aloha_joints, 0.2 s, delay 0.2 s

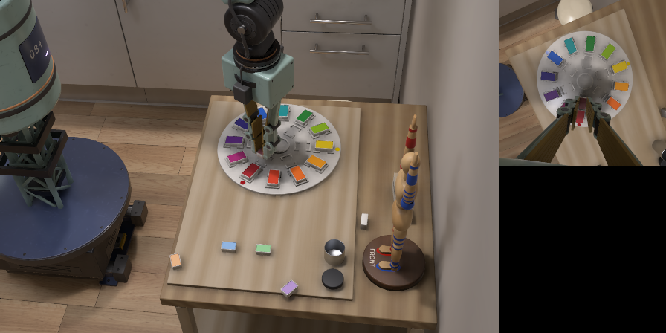R joints 18 51 109 -1 19 -77, 728 -234 71, 0 -1 -100, 86 -50 1, 18. Torso joints 155. Camera 903 -1215 1129, -14 65 -75, 99 14 -6
[0.320, 0.890, 1.908, -0.024, 0.338, -1.340, 0.10, 0.155]

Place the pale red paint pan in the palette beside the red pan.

[0.324, 0.911, 1.900, 0.009, 0.334, -1.378, 0.07, 0.155]
